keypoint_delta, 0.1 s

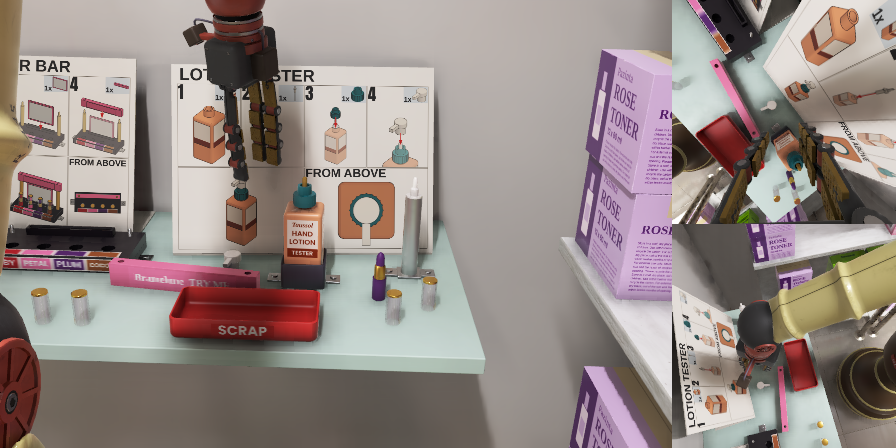R -110 299 964, 6 98 19, 52 -19 83, 48. Camera 487, 1 38 92, 100 -2 0

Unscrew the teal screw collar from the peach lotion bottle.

R527490507476498498514509465
